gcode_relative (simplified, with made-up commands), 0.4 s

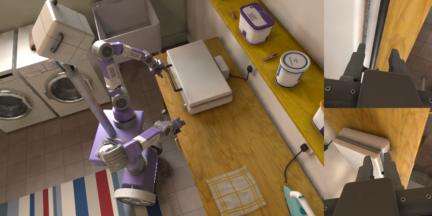R 418 32 232, 36 55 -76, -75 -32 -58, 22. L 266 452 186, 40 16 -90, -83 -35 -43, 44. Camera 555 -666 1529, -17 52 -84, 98 12 -13

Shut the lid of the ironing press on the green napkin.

M2
